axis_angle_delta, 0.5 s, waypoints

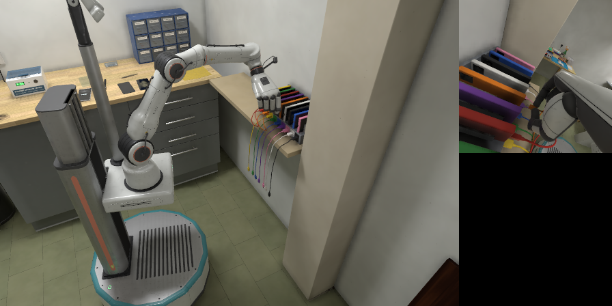R 686 137 989, 14 -6 -99, 17 -98 8, 0, tips 24 53 154, 26 77 156, 10 64 89, -14 60 80, -31 59 72. Base. Camera 271 -1059 1728, 13 78 -61, 98 -18 -1

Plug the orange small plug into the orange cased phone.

position: 1.4 0.3 -0.4; rotation: -0.76 -0.65 0.01 1.7; gripper: 0.0; thumb: 0.3 1.9 -1.0; index: 0.4 -1.9 -1.2; middle: 0.0 0.0 0.0; ring: 0.0 0.0 0.0; little: 0.1 0.0 0.0
base: 0.0 0.0 0.0
